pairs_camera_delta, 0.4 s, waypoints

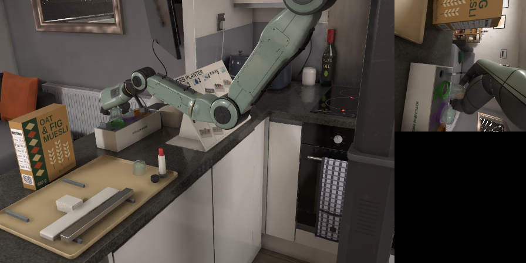R -323 -77 1497, -9 33 94, -99 9 -13, 25, tips 19 25 148, 19 86 150, 8 54 76, -13 51 67. Base. Camera 603, -4 -93 -37

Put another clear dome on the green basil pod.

position x=+1 y=+9 z=+3 rotation rx=-0.6 ry=-0.1 rz=+0.4 grip=-15 thumb thumb_x=+0 thumb_y=+9 thumb_z=-1 index index_x=+1 index_y=-10 index_z=-2 middle middle_x=+0 middle_y=+0 middle_z=+0 ring ring_x=+0 ring_y=-1 ring_z=+1 | base forward=+0 left=+0 turn_left=+0.0
